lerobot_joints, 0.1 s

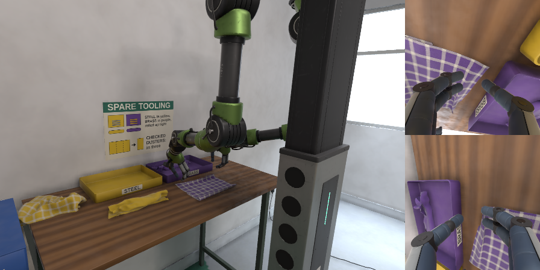R joints -26 -20 96 113 25 69, 449 -126 929, 46 -6 -89, -89 -10 -45, 30, tips 0 -24 145, 12 23 146, -12 24 147. L joints -12 -7 87 -3 -38 -148, 475 97 894, 3 -30 -95, 98 19 -3, 30, tips 0 24 145, 12 -23 146, -12 -23 146. Torso joints 839. Base. Camera -430 777 1344, 73 -66 -21, -66 -75 4
{"right_j1.pos": -26.4, "right_j2.pos": -20.4, "right_j3.pos": 96.0, "right_j4.pos": 113.0, "right_j5.pos": 25.2, "right_j6.pos": 69.0, "right_grip.pos": 24, "right_thumb_x.pos": 0.0, "right_thumb_y.pos": -24.1, "right_thumb_z.pos": 145.4, "right_index_x.pos": 11.5, "right_index_y.pos": 23.1, "right_index_z.pos": 146.3, "right_middle_x.pos": -11.5, "right_middle_y.pos": 23.6, "right_middle_z.pos": 146.6, "left_j1.pos": -12.4, "left_j2.pos": -6.6, "left_j3.pos": 86.7, "left_j4.pos": -3.1, "left_j5.pos": -38.4, "left_j6.pos": -148.4, "left_grip.pos": 24, "left_thumb_x.pos": 0.0, "left_thumb_y.pos": 24.2, "left_thumb_z.pos": 145.3, "left_index_x.pos": 11.5, "left_index_y.pos": -23.0, "left_index_z.pos": 146.3, "left_middle_x.pos": -11.5, "left_middle_y.pos": -23.1, "left_middle_z.pos": 146.5, "t1.pos": 839.1, "forward.pos": 0.0, "left.pos": 0.0, "turn_left.pos": 0.0}

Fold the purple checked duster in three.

{"right_j1.pos": -23.3, "right_j2.pos": -23.7, "right_j3.pos": 97.1, "right_j4.pos": 102.4, "right_j5.pos": 14.0, "right_j6.pos": 71.1, "right_grip.pos": 24, "right_thumb_x.pos": 0.0, "right_thumb_y.pos": -24.1, "right_thumb_z.pos": 145.3, "right_index_x.pos": 11.5, "right_index_y.pos": 23.2, "right_index_z.pos": 146.3, "right_middle_x.pos": -11.5, "right_middle_y.pos": 23.3, "right_middle_z.pos": 146.6, "left_j1.pos": -12.5, "left_j2.pos": -7.2, "left_j3.pos": 88.0, "left_j4.pos": -3.4, "left_j5.pos": -39.3, "left_j6.pos": -148.8, "left_grip.pos": 24, "left_thumb_x.pos": 0.0, "left_thumb_y.pos": 24.3, "left_thumb_z.pos": 145.3, "left_index_x.pos": 11.5, "left_index_y.pos": -23.1, "left_index_z.pos": 146.2, "left_middle_x.pos": -11.5, "left_middle_y.pos": -23.3, "left_middle_z.pos": 146.4, "t1.pos": 839.1, "forward.pos": 0.1, "left.pos": -0.1, "turn_left.pos": 0.0}
